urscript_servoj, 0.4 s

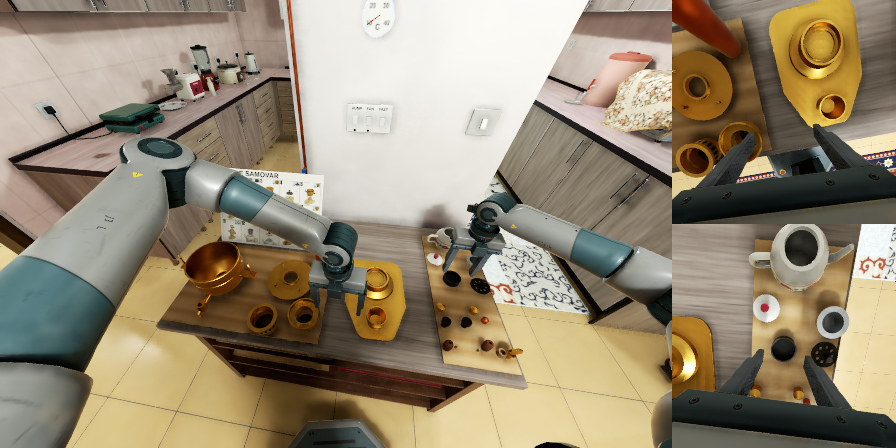R joints 56 60 -65 98 -107 87 -131, 572 -432 879, -1 1 -100, -25 -97 0, 73. L joints 93 10 -114 116 -99 67 -86, 444 -23 911, 1 0 -100, -23 -97 0, 106. Torso joints 777. Camera 140 -6 1508, 73 -3 -68, -4 -100 0
servoj([0.9724, 1.0506, -1.1365, 1.7082, -1.8606, 1.5141, -2.2873]) # right
rq_move(109) # right
servoj([1.6298, 0.1771, -1.9908, 2.0318, -1.7205, 1.1775, -1.5039]) # left
rq_move(45) # left
set_torso([0.777])

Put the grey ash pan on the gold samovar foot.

servoj([0.9696, 1.0405, -1.1511, 1.6892, -1.8703, 1.4917, -2.2842]) # right
servoj([1.6755, 0.4839, -2.0875, 2.2055, -1.7878, 1.1439, -1.6906]) # left
set_torso([0.780])
